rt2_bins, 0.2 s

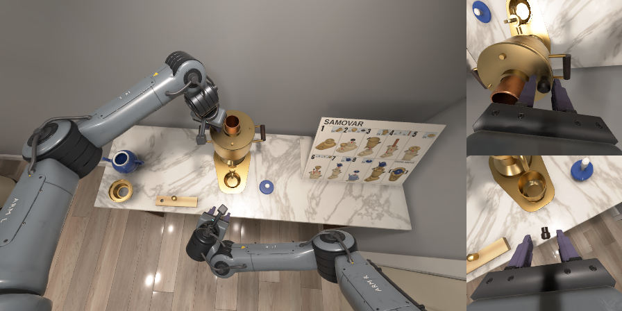R 302 60 78, 51 -16 -85, -31 -95 0, 49. L 573 100 257, 17 -5 -98, 27 96 0, 32. Base. Head 5 69. Camera 216 5 917, 36 3 -93, 8 -100 0

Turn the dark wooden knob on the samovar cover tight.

0 128 128 128 128 128 128 123 129 129 130 135 150 128 167 128 128 128 128 128
